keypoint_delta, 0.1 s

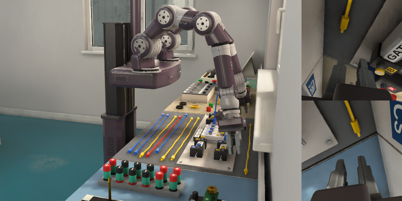R 318 471 1156, 9 93 -36, 85 -26 -46, 21. L 507 475 1744, 30 85 43, -95 23 20, 21. Base. Camera 559, 0 23 97, 100 0 0

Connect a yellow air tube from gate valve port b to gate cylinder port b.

R518525520488486465490485469 L505522484513488518512486514 B500500500
